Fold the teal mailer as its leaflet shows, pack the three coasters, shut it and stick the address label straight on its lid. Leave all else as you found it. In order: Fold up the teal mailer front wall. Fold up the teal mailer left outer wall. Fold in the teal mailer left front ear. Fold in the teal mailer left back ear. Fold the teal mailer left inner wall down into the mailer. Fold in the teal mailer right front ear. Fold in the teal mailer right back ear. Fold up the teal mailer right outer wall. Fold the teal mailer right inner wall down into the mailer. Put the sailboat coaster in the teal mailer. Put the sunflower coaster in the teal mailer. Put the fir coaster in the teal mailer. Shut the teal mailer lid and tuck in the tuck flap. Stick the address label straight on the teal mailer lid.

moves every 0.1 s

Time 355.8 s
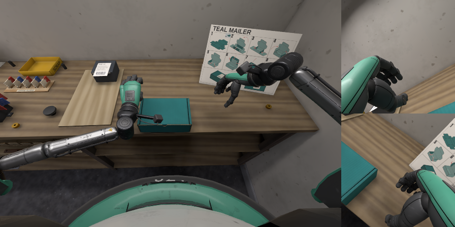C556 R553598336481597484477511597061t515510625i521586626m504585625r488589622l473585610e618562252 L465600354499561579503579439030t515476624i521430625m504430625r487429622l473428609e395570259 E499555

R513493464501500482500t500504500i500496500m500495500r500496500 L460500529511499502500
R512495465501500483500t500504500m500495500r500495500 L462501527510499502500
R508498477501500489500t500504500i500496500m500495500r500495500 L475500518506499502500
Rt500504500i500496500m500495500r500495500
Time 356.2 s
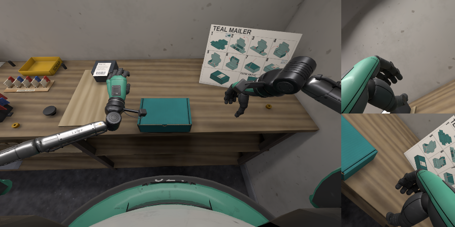C556 R559595323503599487480513597051t516514625i521582626m504579625r488583622l472590609e624552247 L451600365496550586502586450031t515476624i521430625m504430625r487429622l473428609e393568259 E499555

R501500499i500496500m500495500r500495500
Rt499503500i500495500m500495500r500495500
Rt499503500i500495500m500495500r500495500
Rt500504500i500494500m500495500r500495500
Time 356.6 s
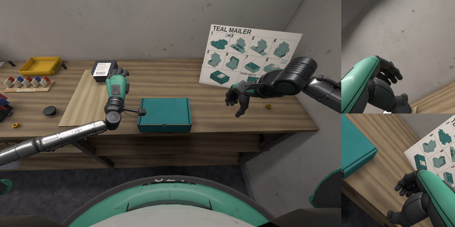C556 R559595323503599487480514597042t515518625i521576626m504573625r488577622l472590609e624552246 L450600365496550586501587450031t515476624i521430625m504430625r487429622l473428609e392568259 E499555

Rt500504500i500494500m500495500r500494500
Rt500504500i500494500m500495500r500494500
Rt500504500i500494500m500495500r500494500 L500500500
Rt500504500i500493500m500495500r500494500
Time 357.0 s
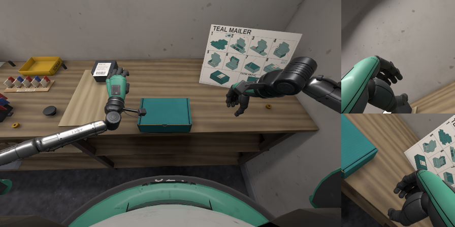C556 R559595323503599486480514597030t515522625i521569626m504566625r488570622l472590609e624552247 L451600365496550586501587450031t515476624i521430625m504430625r487429622l473428609e392568259 E499555

Rt500504500i500493500m500495500r500494500
Rt500504500i500493500m500495500r500494500
Rt500505500i500493500m500495500r500494500
Rt500505500i500493500m500495500r500494500
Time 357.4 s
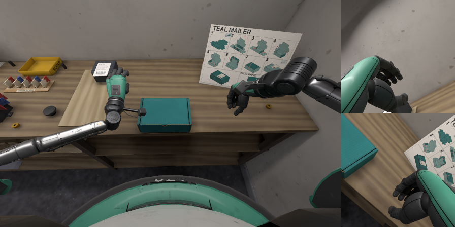C556 R559595323503599486480514597018t515527625i521560626m504560626r488562622l472590609e624552247 L450600365496550586501587450031t515476624i521430625m504430625r487429622l473428609e392568259 E499555

Rt500505500i500493500m500495500r500494500
Rt500505500i500493500m500494500r500494500
Rt500505500i500494500m500494500r500494500
Rt500505500m500495500r500494499
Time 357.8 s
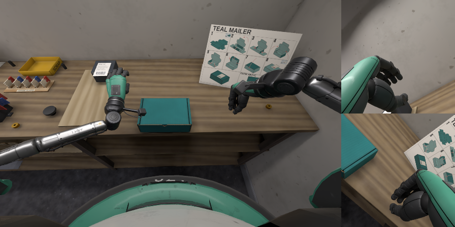C556 R559595323503599486480514597004t515533625i521552626m504553626r488555622l472590609e624552247 L450600365496550586501587450031t515476624i521430625m504430625r487429622l473428609e392568259 E499555

Rt500505499 B500501500
Rt500505500 B502509500
Rt500505500 B504522500
B506536500
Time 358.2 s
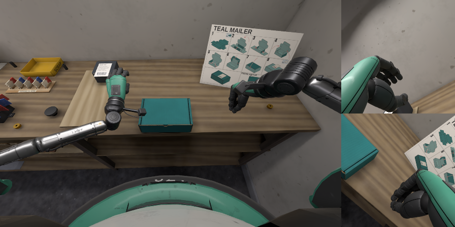C556 R558596323502599487480514597000t515539625i521551626m504550626r488551621l472590609e621552247 L450600365495550586501587450031t515476624i521430625m504430625r487429622l473428609e390568259 E499555

Rt500502499i500499499m500500499 B508547500
Rt501510496i500494497m500497498 B509555500
Rt502522491i499487495m500494497l500499500 B510559501
Ri499488495 B509557501
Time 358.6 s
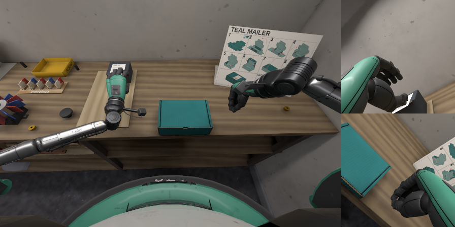C556 R559595323503599486480514597000t515542623i522551625m504549624r488551621l472590609e624552246 L451600365496550586502586450031t515476624i521430625m504430625r487429622l473428609e393568259 E499555

Rt501510496i499493497m500498499 B509552500
Rt500499500i499498499m500501501l500499500 B507543500
B505532500
B503518500
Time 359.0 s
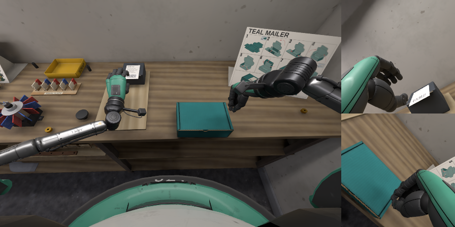C556 R559595323504599486480514597000t514542624i521551626m504549625r488551621l472588609e625552246 L451600365496550586502586450031t515476624i521430625m504430625r487429622l473428609e394568258 E499555

Rm501500499l500499500 L504498499501500500500
hold
hold
hold
